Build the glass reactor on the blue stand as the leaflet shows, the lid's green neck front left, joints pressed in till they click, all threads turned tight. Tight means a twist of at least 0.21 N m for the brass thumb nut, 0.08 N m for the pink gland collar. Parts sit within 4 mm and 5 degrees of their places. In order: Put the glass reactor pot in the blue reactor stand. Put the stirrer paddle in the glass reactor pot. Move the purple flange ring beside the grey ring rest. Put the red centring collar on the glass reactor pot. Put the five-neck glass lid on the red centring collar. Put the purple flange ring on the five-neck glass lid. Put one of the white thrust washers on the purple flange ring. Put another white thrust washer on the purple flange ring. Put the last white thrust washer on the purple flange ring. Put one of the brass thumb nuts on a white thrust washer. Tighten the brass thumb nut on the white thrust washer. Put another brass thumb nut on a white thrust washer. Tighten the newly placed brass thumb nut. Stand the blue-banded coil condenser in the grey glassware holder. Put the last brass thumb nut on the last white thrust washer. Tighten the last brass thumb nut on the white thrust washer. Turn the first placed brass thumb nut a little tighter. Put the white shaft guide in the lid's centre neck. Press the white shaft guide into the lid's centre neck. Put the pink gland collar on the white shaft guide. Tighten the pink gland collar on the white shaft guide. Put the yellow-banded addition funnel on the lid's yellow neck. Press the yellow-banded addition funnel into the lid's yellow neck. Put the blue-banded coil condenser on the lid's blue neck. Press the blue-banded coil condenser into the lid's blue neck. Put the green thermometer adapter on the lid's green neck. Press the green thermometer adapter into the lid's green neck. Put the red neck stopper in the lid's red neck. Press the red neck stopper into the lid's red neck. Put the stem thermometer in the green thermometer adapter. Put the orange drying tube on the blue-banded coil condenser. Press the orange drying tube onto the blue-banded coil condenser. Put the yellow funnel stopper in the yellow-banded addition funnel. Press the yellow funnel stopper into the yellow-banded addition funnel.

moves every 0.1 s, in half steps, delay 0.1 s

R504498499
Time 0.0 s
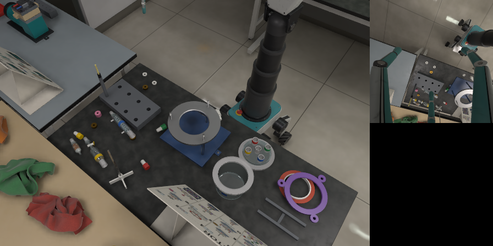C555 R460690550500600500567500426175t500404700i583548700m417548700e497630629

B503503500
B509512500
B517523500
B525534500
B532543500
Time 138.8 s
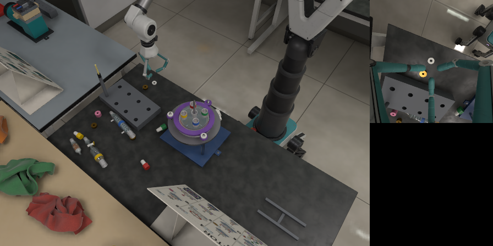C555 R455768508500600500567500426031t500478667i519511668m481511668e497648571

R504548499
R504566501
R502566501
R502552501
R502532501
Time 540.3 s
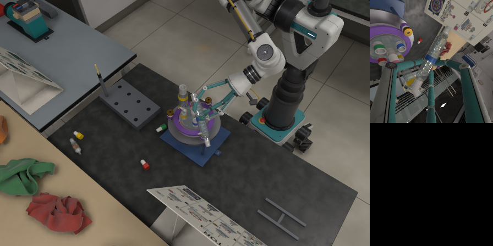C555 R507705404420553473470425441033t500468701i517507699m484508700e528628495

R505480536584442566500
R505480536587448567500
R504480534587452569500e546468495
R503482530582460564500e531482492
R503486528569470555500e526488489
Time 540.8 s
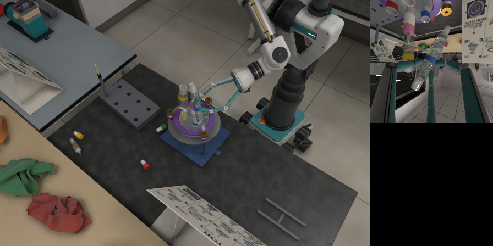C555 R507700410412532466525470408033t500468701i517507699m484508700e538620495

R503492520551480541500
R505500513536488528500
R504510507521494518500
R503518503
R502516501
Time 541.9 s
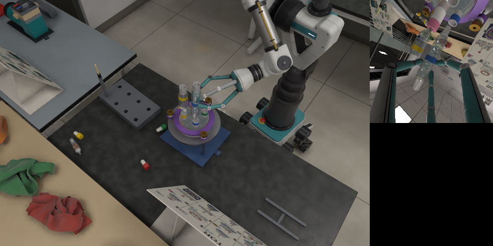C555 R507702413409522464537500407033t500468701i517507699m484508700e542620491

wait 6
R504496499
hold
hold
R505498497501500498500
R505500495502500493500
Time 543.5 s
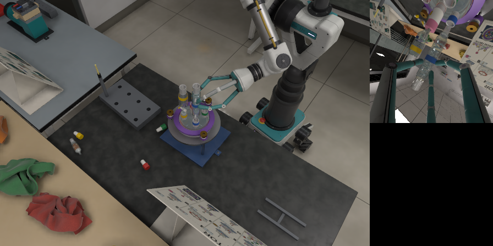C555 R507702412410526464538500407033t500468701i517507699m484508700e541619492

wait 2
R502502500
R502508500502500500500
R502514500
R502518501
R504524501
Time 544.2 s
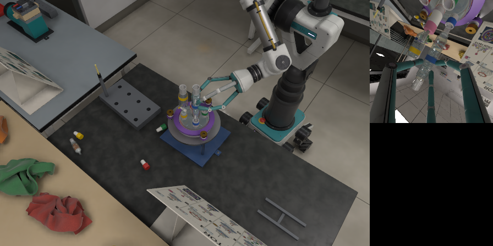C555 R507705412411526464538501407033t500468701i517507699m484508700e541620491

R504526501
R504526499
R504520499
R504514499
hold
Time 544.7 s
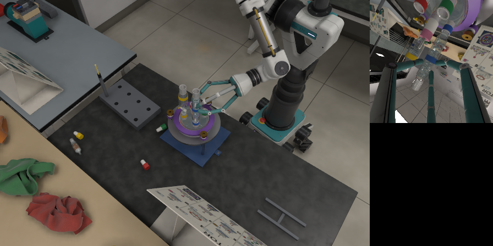C555 R507710412411526464538501407033t500468701i517507699m484508700e540623487

hold
hold
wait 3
Rt500491500i507504500m496502500
Rt500490500m495503500
Rt500490500m493504500
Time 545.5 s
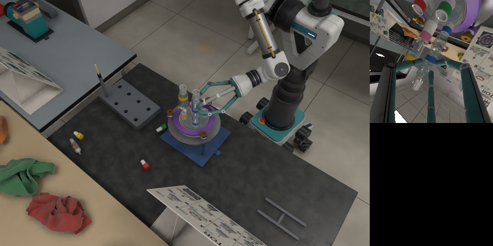C555 R507710412411526464538501407043t500461701i522510699m481510700e540623487

R502498501t500494500i501501500m499501500
Rt500499500i498499500m502499500
Rt500502500
Ri498499500
Rm501499500
Rt500502499i499501500m501500500
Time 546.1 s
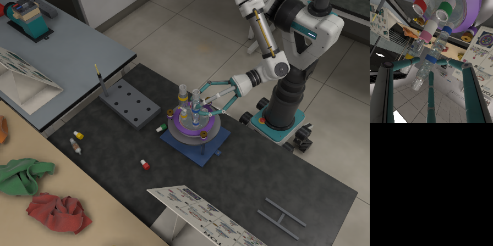C555 R507710412411526464538501407043t500460700i521511699m482510700e540623487

Rt500503499m500501500
Ri500502501
Ri500501500
Ri500501500
Rm499500500
R504498501t500504499i499500500m498501499
R513496503t500509499
R523492509t500512500
R534488514t500506500
R540482519t500503499i492495498m509494498
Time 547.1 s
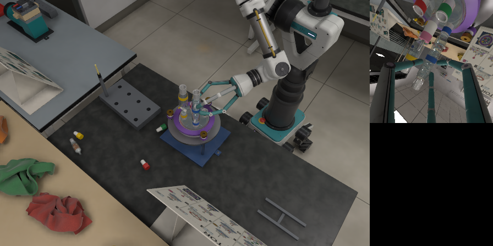C555 R509710413411526464538501407038t500470700i520512699m480513699e541622487

R535470516t500510496i482490494m519488494
R526456512t500519494i475485490m525485490
R514434507497502497500t500517495i482490492m517490492
R507416502494502493500t500495503i515510505m484510505
R500416500487506481500
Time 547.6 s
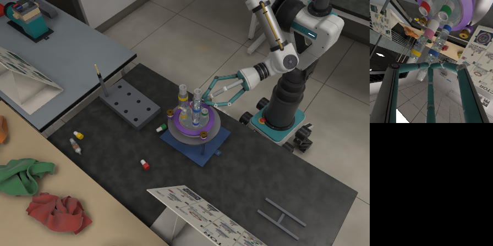C555 R514702415411527464537500407001t500489694i505499693m496499693e543617493

R496426499480510468500t500489505m485511506
R491442498470518452500
R487456497462528437500
R484466496455536427500
R482474494454544421500
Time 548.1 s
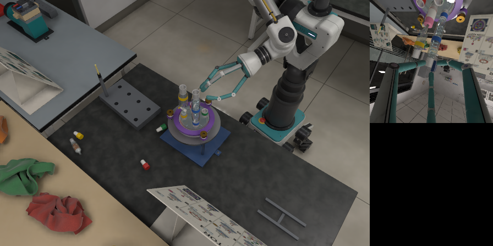C555 R512691415417545468523475406034t500476700i520512699m480511700e533617509

R482480494456550420500
R480480495458556422500
R480482495464562422500
R480482493469568423500e456542505
R478484493474572426500
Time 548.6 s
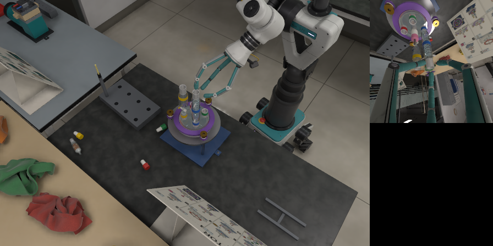C555 R510690415440577477468451419034t500476700i520512699m480511700e521626514

R480484493478576429500
R480486493485580432500
R478488493492582434500
R478490493499582438500
R480492493505578445500
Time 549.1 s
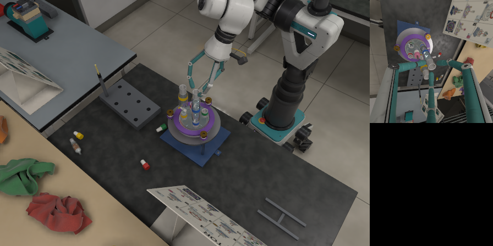C555 R507689415474596490414472458034t500476700i520512699m480511700e516633509

R484494494507566455500
R488498495508552465500
R493510498505534478500
R498522500503520489500e494516491
R502528501
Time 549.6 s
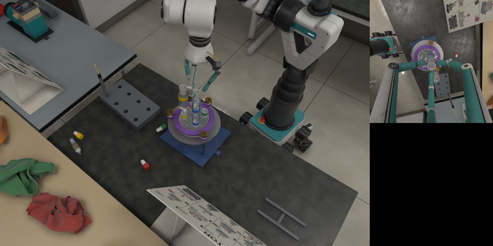C555 R505689414499600499400499494034t500476700i520512699m480511700e515639501

R502524501
R504516501
hold
R502502500
hold
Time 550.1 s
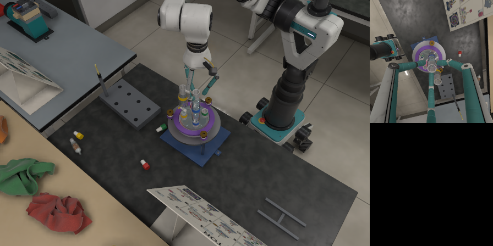C555 R505693414500600500400500496034t500476700i520512699m480511700e514639502

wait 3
Rt500506500i497498501m505497500
hold
Rt500506500i496497500m505497500
Rt500506500i495497500m505497500
Rt500506500i495497500m505497500
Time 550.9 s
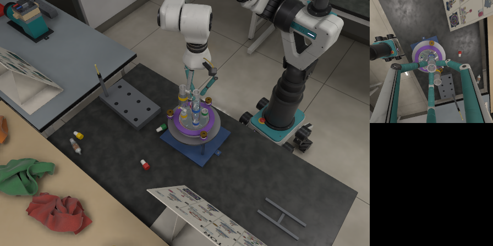C555 R505693414500600500400500496024t500482700i517510700m485509700e514640502

Rt500502499i498499499m502499499
Rt500510496i487492494m513492494
Rt500519492i476485488m525486488
Rt500525490i469481485m532482485
hold
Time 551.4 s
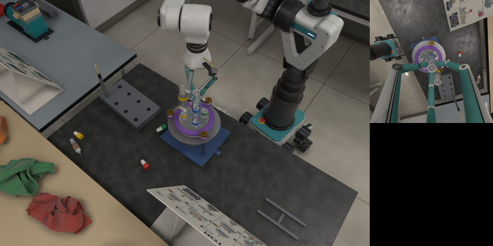C555 R505694414500600500400500496019t500485699i515509699m487508699e514640502

hold
R504498501i470480485m530483486
R506498501500480500500
R506498501500442500500
R504498501500408500500
R504496499500386500500
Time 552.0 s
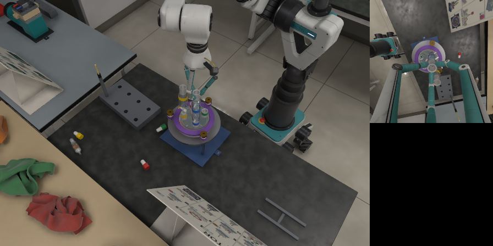C555 R505694414500600500402500480018t500485699i515510699m487507699e513641502

R502496500500378500500e492518494
R504498499500376500500
R504496499500394500500
R504496501500430500500
hold
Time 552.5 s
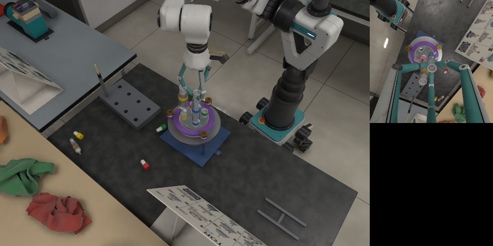C555 R505694414500600500444500417018t500485699i515510699m487507699e512643501

hold
hold
hold
hold
R504498499500480500500i470479485m530484486
R504498499500464500500
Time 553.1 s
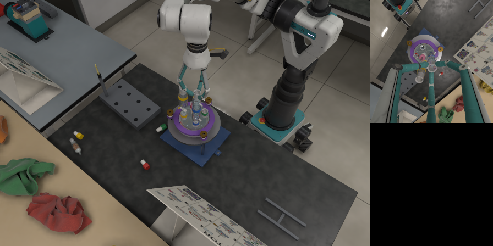C555 R505693414500600500452500412018t500485699i515510699m487507699e512644501

R504498499500464500500
R504498501500476500500
R504502501
R502510501
R502514500
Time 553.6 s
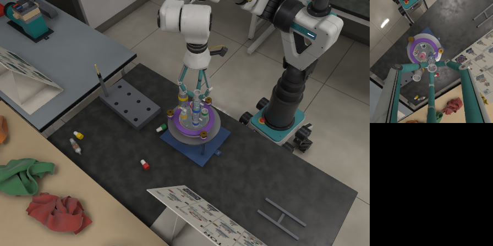C555 R505694414501600500469500405018t500485699i515509699m488508699e511645501

R502520500
R502524500
R502528500
hold
R505524497i470481486m530482486
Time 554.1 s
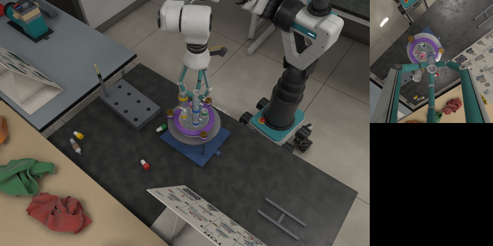C555 R505695415501600499469499405018t500486698i514510699m487508699e511645501

hold
hold
R505510497
R505498497
R505494497
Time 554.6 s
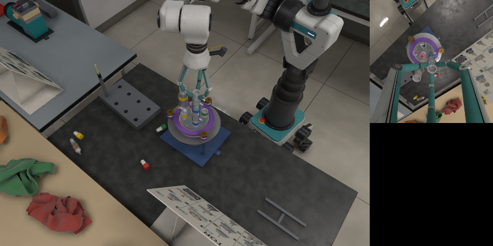C555 R505694415501600499469499405018t500486698i514510699m487508699e511645501

R505492497
R506492499
R508492498
hold
hold
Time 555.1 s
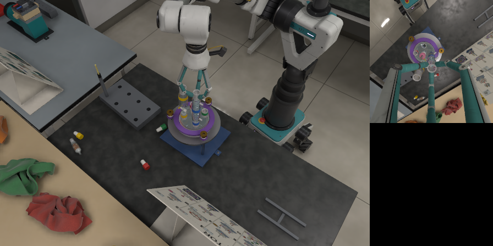C555 R505694414501600500469500405018t500485698i514509699m487508699e512645500

hold
R506496499t500512496i485491494m516491494e502494501
R506498499t500499500i500500501m500500501e500498502
Ri501500500m499500500
R506500499t500499500i501501500m499501500
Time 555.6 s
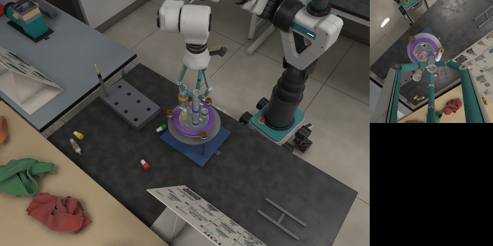C555 R505694414500600500469500405023t500483699i515510700m485508700e512644501

Rt500499500i502501499m499501499
Rt500498500i502501500
Rt500494500i504502500m495503500
Rm495504500
Ri503501500m496503500
Rm499501500
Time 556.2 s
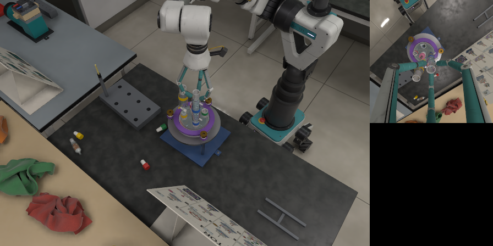C555 R505694414501600500469500405034t500477699i519512699m479512699e512644501

R504496501t500502500i499498500m502498500
R504486501500504502500i496497499m504497499
R503476503500510502500t500509497i488493496m512493496
R504466509499526504500t500500501i499500500m501499500
R506464517497546505500t500506499i493496498m509495498
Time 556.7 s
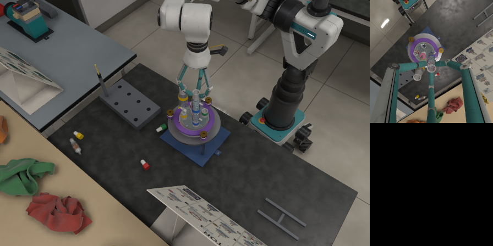C555 R505692415500600500464500407023t500482697i515509698m484510698e513643501

R509466529494574508500t500496502i504502502m497501501
R512474538492596510500i504502502m497501501
R509488543488614509500i506503502m494503502e496470561
R507496546486624510500e496472569
R504502550482628509500e496472575
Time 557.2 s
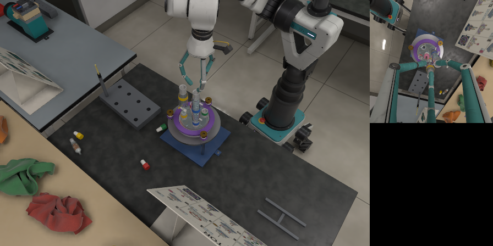C555 R506688421492600496416492446030t500478699i519511700m481510700e513637511

R502506551479630507500e496478575
R498512552474630504500e495482580
R494520553471630501500e495486581
R490530552468628497500
R486540551466628494500
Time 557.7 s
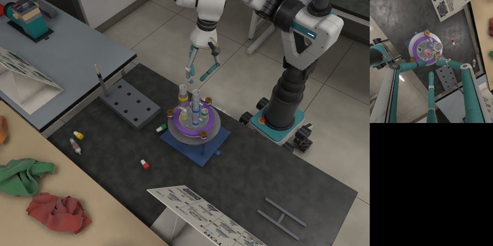C555 R504691431483598490406487532030t500478699i519511700m481510700e512632526

R481552550461626491500
R477562547458626488500e485520590
R473572548456624482500e481532589
R470578546455622478500e472552585
R470582545454620474500e468564586
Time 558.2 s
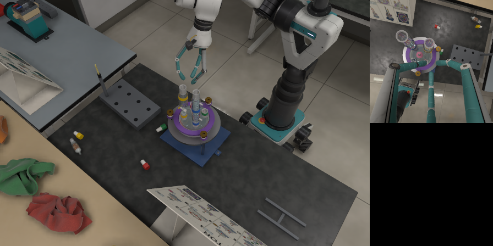C555 R498703440479595479463512592030t500478699i519511700m481510700e509637544

R467584543454620472500e472566585
R469582543453620468500e472580585
R469582543453618466500
R469584543452618462500
R466584539451616461500
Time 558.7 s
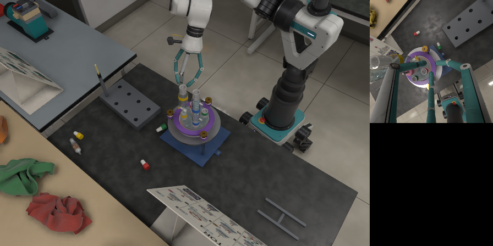C555 R491720447477591467544540580030t500478699i519511700m481510700e504651560

R467586535450616457500
R467588527452614454500e492584566
R467592518451612450500
R467596508450612448500
R468598497450612446500
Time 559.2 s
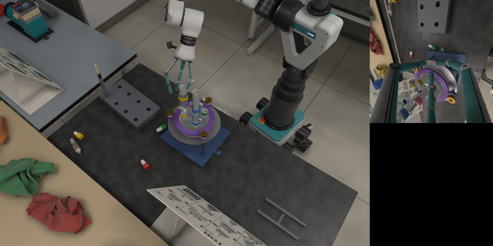C555 R484737452474586456594533510030t500478699i519511700m481510700e502666572

R469602489452610446500
R469604481451608444500e486544493
R470602477451604444500e486538487
R475592475454592447500e486548485
R484578475460578454500e486554485
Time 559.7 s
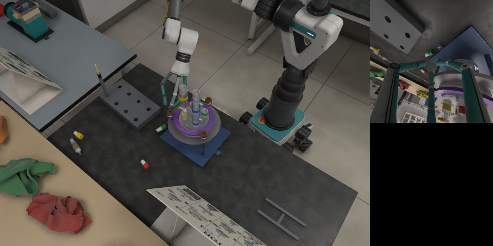C555 R477757448471580448579490440030t500478699i519511700m481510700e500675571

R492560477469560464500
R501544477477542475500
R502534475486524485500
R500530475492512492500
R500520482495506497500
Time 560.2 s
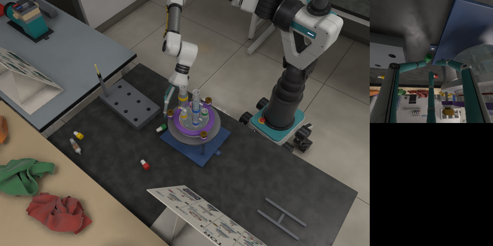C555 R475767443469578445555467423030t500478699i519511700m481510700e497681567

hold
hold
hold
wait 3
Rt500491500i494497501m506497501
hold
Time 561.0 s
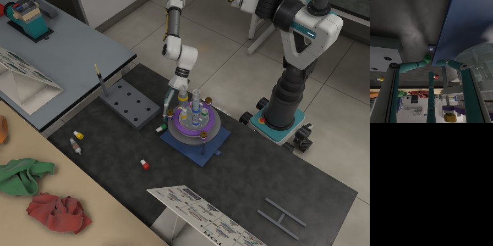C555 R475769442469577444554466423030t500478699i519510700m481510700e497682566

Rt500491500i493497500m507496500
Rt500491500i493496499m507496499
Rt500491500
Rt500493500
hold
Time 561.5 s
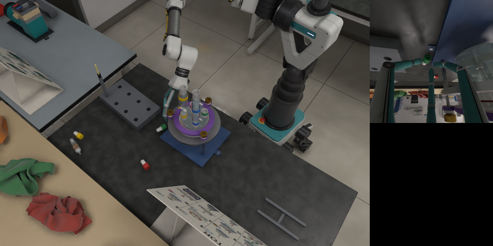C555 R475769442469577444554466423026t500462700i508505700m492505700e497682566

hold
hold
R498508492
R492520485500498500500
R488532476
R487536472e489530474
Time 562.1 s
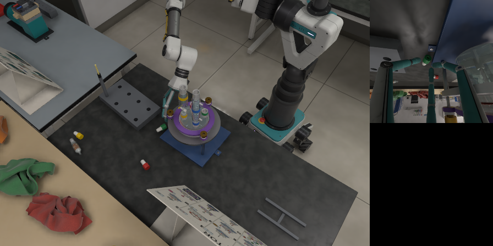C555 R474771440469577444554466423026t500460700i508505699m492504700e496682563

R487534474
R491526480
hold
hold
R501500498
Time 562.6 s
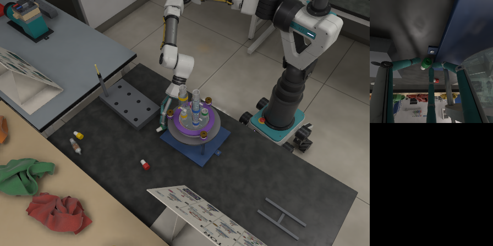C555 R472776436469577444555466423026t500460700i508505699m492504700e495686559

hold
hold
hold
Rt500509500
Rt500507501
Rt500507501
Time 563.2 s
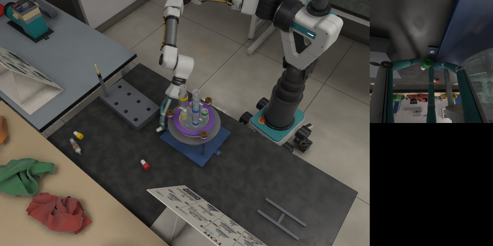C555 R471777436469577444555466424023t500465700i508505699m492504700e494686559

Rt500507501
Rt500509500
Rt500509499
Rt500511499i499498500
Rt500511498i498495500
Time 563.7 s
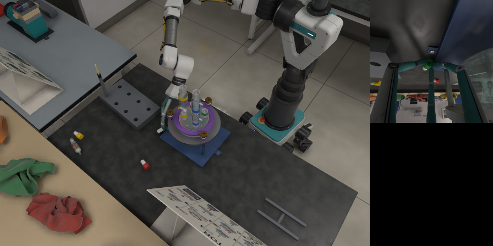C555 R471777436469577444555466423018t500474701i508507700m492505700e494686559

Rt500511498i498493499
Ri497489498
Ri496487497m501498500
Ri495486496m501497500
hold
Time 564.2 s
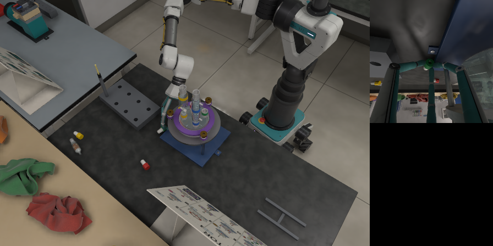C555 R471777436469577444555466424017t500475701i508507700m492505700e494686559

hold
R502492508
R500486518
R496474534
R493462545
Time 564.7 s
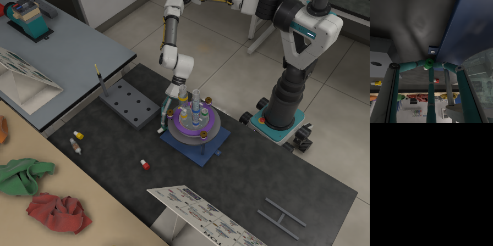C555 R471776438469577444555466423016t500475701i508506700m493504700e495686562

R493458545
R494454541
R497442528
R498426517e513482530
R502424508
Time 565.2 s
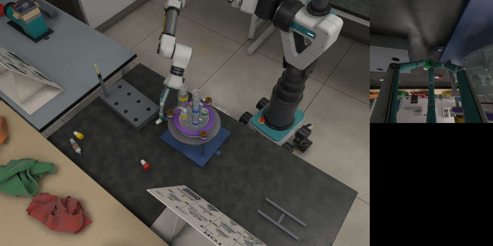C555 R469767445469577444555466424016t500475701i508506700m493504700e499684571

R503434503
R504456501
hold
hold
hold
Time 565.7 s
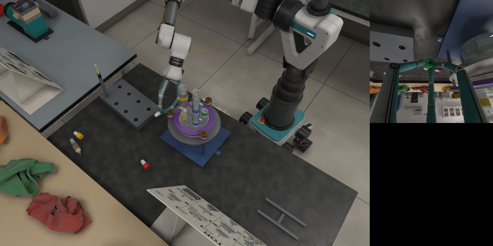C555 R470757446469577444555466423016t500475701i508506700m493504700e499682573

hold
hold
R502486500
R502470501
R504442501
R508416500503496503500
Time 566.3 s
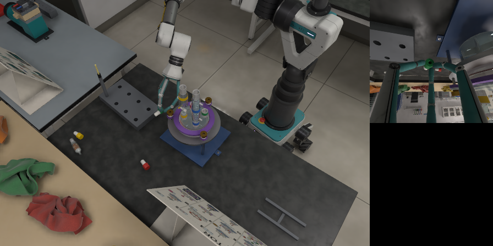C555 R469755446469577444555466423016t500475701i508506700m493504700e500681574

R519392503510488514500e507466504
R532380506521476526500
R552390512533464541500
R567408514544452553500
R579434518554442561500
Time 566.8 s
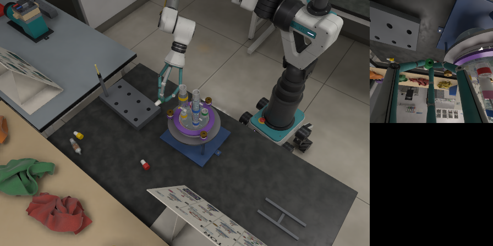C555 R474735448465578448569484429016t500475701i508506700m493504700e501673573

R583450521561436565500e500436459
R587464518568432566500e500426442
R586474514574430564500e502416423
R583478504577430561500
R581480494580432557500
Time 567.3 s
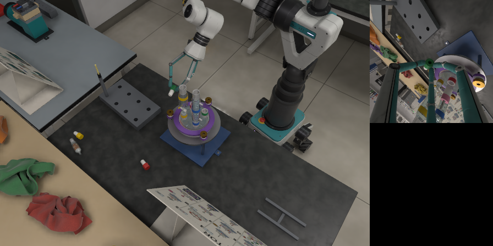C555 R489727452450579463587541472016t500475701i508506700m493504700e501658561

R578482481583432554500
R573482472585434551500e530406346
R570482458588434546500e542410337
R566482449591436543500e555418330
R563482437594436539500e566436325
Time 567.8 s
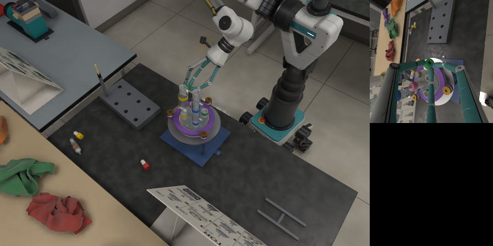C555 R503724448436574481563566541016t500475701i508506700m493504700e507640530

R560484427595438536500e575448327
R557486424597440534500
R555486423594444530500
R549488430586452524500
R541490440575460519500
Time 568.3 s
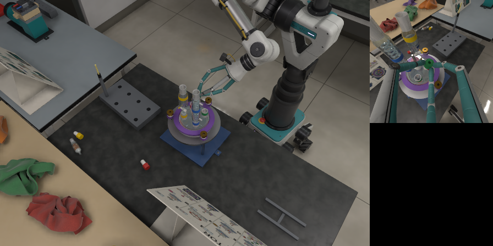C555 R512720435423564498522530593016t500475701i508506700m493504700e523632497

R531496459555472513500
R520502474535482508500
R513512486517490504500
R507520494509494502500
hold
